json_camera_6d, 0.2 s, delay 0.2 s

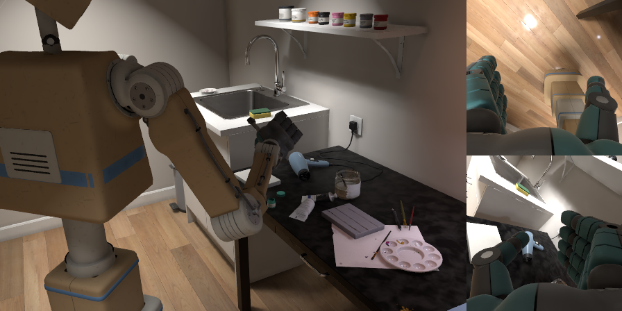R 158 -82 1536, 21 -31 93, 73 -58 -36, 56, tips 0 -42 180, 43 39 184, 14 39 184, -14 39 184, -43 39 184. L -403 -105 1728, 5 93 37, 94 8 -32, 156, tips 0 97 180, 43 -93 183, 14 -93 183, -14 -93 183, -43 -93 183. Camera 1525, -5 -93 -37
{"right": {"position": [0.158, -0.082, 1.536], "rotation": [-0.655, -0.749, -0.101, 0.725, -0.584, -0.364], "gripper": 0.056, "thumb": [0.000, -0.042, 0.180], "index": [0.043, 0.039, 0.184], "middle": [0.014, 0.039, 0.184], "ring": [-0.014, 0.039, 0.184], "little": [-0.043, 0.039, 0.184]}, "left": {"position": [-0.403, -0.105, 1.728], "rotation": [0.331, -0.364, 0.871, 0.943, 0.081, -0.324], "gripper": 0.156, "thumb": [0.000, 0.097, 0.180], "index": [0.043, -0.093, 0.183], "middle": [0.014, -0.093, 0.183], "ring": [-0.014, -0.093, 0.183], "little": [-0.043, -0.093, 0.183]}}

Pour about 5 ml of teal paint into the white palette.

{"right": {"position": [0.114, -0.055, 1.592], "rotation": [-0.483, -0.875, 0.018, 0.874, -0.484, -0.040], "gripper": 0.056, "thumb": [0.000, -0.043, 0.180], "index": [0.043, 0.039, 0.184], "middle": [0.014, 0.039, 0.184], "ring": [-0.014, 0.039, 0.184], "little": [-0.043, 0.039, 0.184]}, "left": {"position": [-0.403, -0.105, 1.728], "rotation": [0.331, -0.364, 0.871, 0.942, 0.080, -0.325], "gripper": 0.156, "thumb": [0.000, 0.097, 0.180], "index": [0.043, -0.093, 0.183], "middle": [0.014, -0.093, 0.183], "ring": [-0.014, -0.093, 0.183], "little": [-0.043, -0.093, 0.183]}}
